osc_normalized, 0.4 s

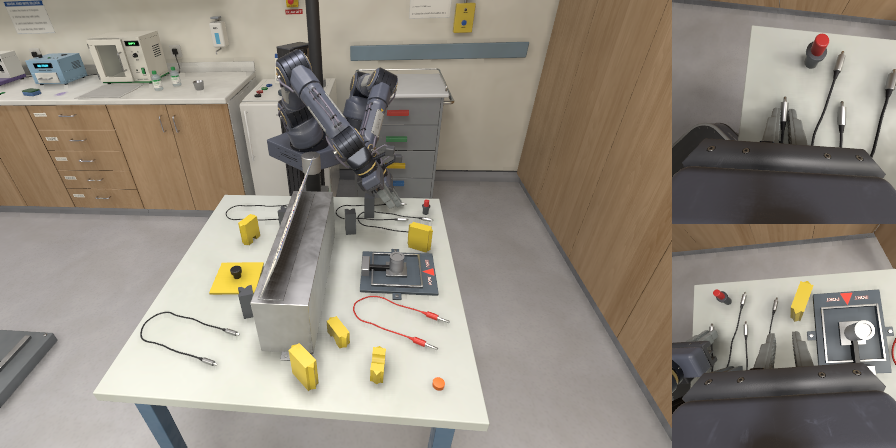R 642 -328 963, 41 36 -84, 66 -76 -1, 23. L 543 -154 842, 42 35 -84, 64 -77 -1, 10. Base. Camera 1259 -1130 1574, -60 56 -57, 70 71 -4

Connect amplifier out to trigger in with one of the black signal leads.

[-0.015, 0.014, -0.007, 0.000, 0.000, 0.000, 0.58, -0.039, -0.003, 0.406, -0.029, -0.010, -0.043, 1.00, 0.000, 0.000, 0.000]
